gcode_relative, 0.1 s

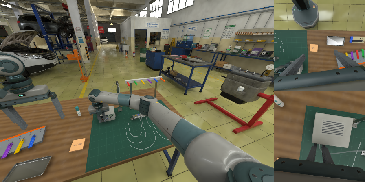R 743 -30 42, 14 -2 -99, -16 -99 0, 22. L 608 210 284, 0 0 -100, 0 100 0, 128. Camera 139 -38 620, 78 -38 -49, -44 -90 0

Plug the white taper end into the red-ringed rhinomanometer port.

T1 G91 G1 X-2.1 Y0.8 Z9.6
